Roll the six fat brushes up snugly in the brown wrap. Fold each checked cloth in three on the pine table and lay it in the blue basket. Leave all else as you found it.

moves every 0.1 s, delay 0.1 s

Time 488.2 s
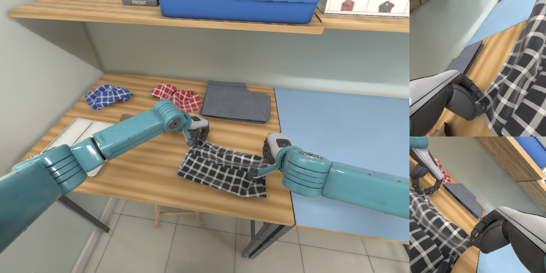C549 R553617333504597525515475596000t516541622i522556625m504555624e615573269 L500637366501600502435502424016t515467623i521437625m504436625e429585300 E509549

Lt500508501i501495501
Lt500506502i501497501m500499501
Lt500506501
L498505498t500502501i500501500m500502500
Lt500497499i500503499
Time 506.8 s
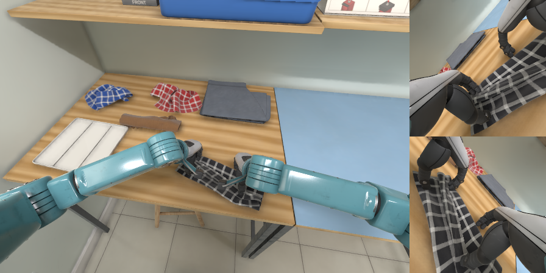C549 R533637326500600497503503600077t515501624i521592626m504595625e601583274 L495636337499600497463497407049t516482625i521420625m504415625e419594288 E509549

Rt500501500
Rt500502500m499496501 Lm500503501
Rm499496500
Li500501500m500502500
Rm500496500 Li500501500m500502500
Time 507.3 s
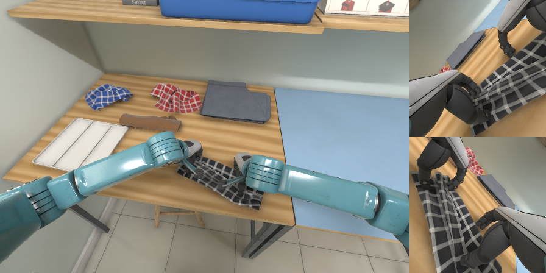C549 R533636326500600497503503600075t515502625i521592626m504593625e601583274 L495636338499600497463497407046t516481625i521422625m504418625e419594288 E509549

Rm500496500
Li500501500
hold
Rt499500499
hold
L499502499
R500500499 L499499499
R500497499 L500495499
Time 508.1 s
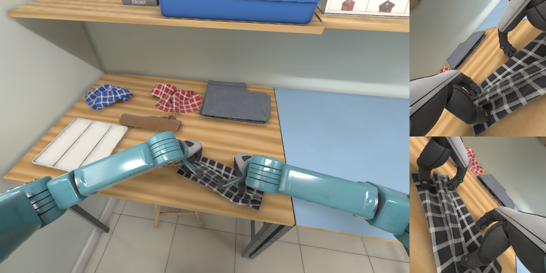C549 R533637326500600497503503600074t515502624i521592626m504592625e601583274 L495636337499600497463497407045t516481625i521423625m504419625e419594287 E509549

R500492500t500500501 L500490500m500501500
R500488500t500504501i500498500m500497500 L501487501
R500489499500502500500t500505501i500499500m500499500 L503490502500503500500t500502500i500499500
R500492498501504500500t501510500i500496500m500498500 L506494502501506500500m500502500
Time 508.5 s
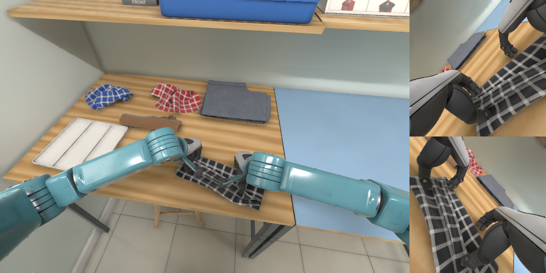C549 R533633325500600496503504600070t515504625i521591626m504588625e601582275 L495632337499600497463496407045t516481625i521423625m504420625e419593289 E509549

R499495497501505500500t500503500i500496500m500496500 L507497502501508500500t499503500
R499497495501506500500t500503500i500493500m500495500 L507499503501508499500t500499500i500503500m500503500
R499498495501506500500t500503500i500496500m500495500 L507499503501508499500t500498500i500502500m500501500
R499499495501506500500t500507500i500494500m500495500 L506499503501509499500t500492499i500505500m500502500
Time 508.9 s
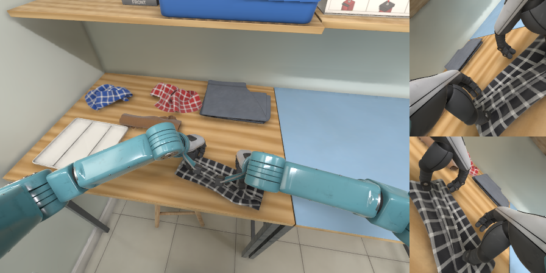C549 R533631323500600497511503599060t515510625i521585626m504584625e600583275 L498631339499600498452498412045t515483625i521424625m504422625e420592290 E509549

R499499495501507500500t500508500m500495500 L507499503501509499500t500495500i500505500m500505500
R499499495501507500500t500505500i500493500m500492500 L506500503501508500500t500496500i500505500m500508500
R499499495501506500500t500503500i500490500m500495500 L506499502501507500500t500497500i500505500m500505500
R499499496501504500500t500506500i500493500m500493500 L506499502501506499500t500497500i500505500m500505500
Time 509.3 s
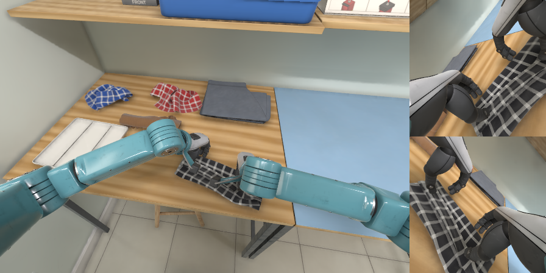C549 R533630321499600499521501598045t515517625i521578626m504576626e598585274 L501630340499600500442499419033t515477624i521430625m504428625e420591292 E509549

R499500497501503500500t500509500i500494500m500495500 L504500502501505499500t500496500i500505500m500505500
R499500498501502499500t500504500i500494500m500494500 L502500501500503500500i500504500m500505500
Rt500505500m500495500 L501500500t500496500i500503500m500505500
R500500500500501500500t500504499i500496499m500498499 L501500500500501500500t500498500m500501500
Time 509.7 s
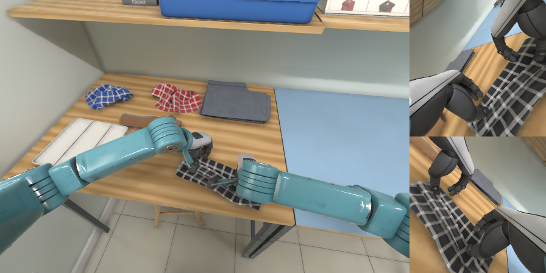C549 R532630320500600501525499597030t515524625i521568626m504569626e597586274 L502630340500600500437500422023t516473624i521436626m504435625e420590293 E509549

Rt500511497i500493498m500496498 Lt500491498i500507498m500502499
R500500500t500501500i500499500m500499500 Lt500499500i500502500m500501500
Lt500494498i500504499m500503499
Ri500503501 Lt499502501i500496501m500500501
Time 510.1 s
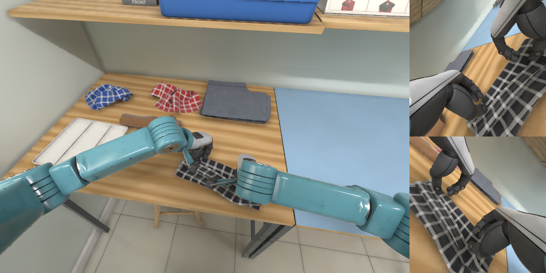C549 R532630320500600501526500597023t515528624i521565625m504567625e596586274 L502630340500600500436500423015t516468624i521440625m504437625e420590293 E509549

hold
hold
Li500499500
hold
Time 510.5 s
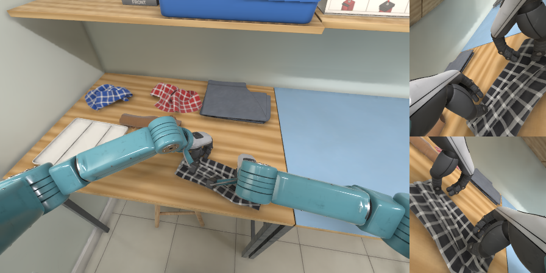C549 R532630320500600501526500597025t515527625i521567625m504567625e596586274 L502630340500600500436500423019t515470625i521436625m504436626e420590293 E509549

R500501500 L500501500
R500505500 L500505500
R500510499500499500500e501500499 L501510500
R500512499 L501512499500500499500
R501511500 L500511499
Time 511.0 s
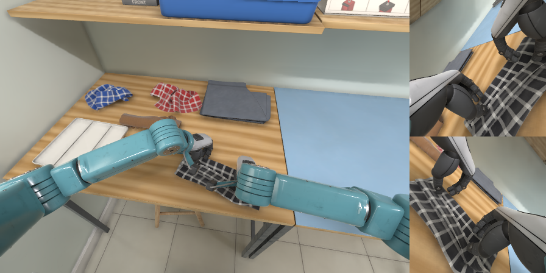C549 R532634320500600501525499597025t515527625i521567625m504567625e597587274 L503634340500600500436501423019t515470625i521436625m504436626e421591291 E509549

R500507500500500499500 L500507500
R500502500
L500500500
hold
